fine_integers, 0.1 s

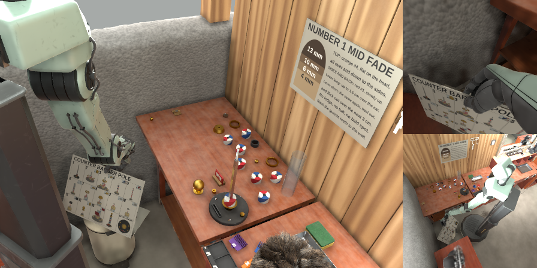R 443 352 643, -49 42 -76, 87 15 -48, 0, tips 19 47 148, 31 64 149, 7 63 150, -13 52 68. Base. Camera -323 -575 1836, 68 37 -64, 51 -86 5
44252,35176,64257,-16933,-17510,536,0,1929,4693,14827,3096,6405,14945,693,6261,14997,-1328,5184,6783,0,0,0

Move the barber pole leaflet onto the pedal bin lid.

44775,35223,63906,-16881,-17368,736,0,2033,6790,14022,2887,5724,14686,686,5222,14471,-1326,5126,6773,5,0,-3
